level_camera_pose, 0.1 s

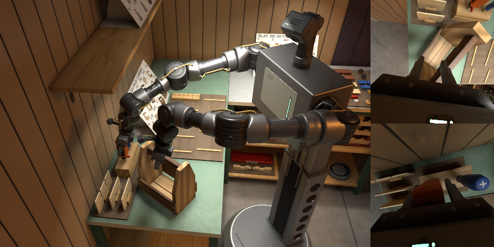R -343 1093 1116, -32 95 5, 13 0 99, 62. L -138 975 908, -21 97 12, 27 -6 96, 40. Base. Camera 1264, -2 65 76, 100 3 0
R414773529468595505513500599062 L465744477479597512527494596040 B500500500

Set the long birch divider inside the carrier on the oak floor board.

R415769529 L463746472480598510509492599022
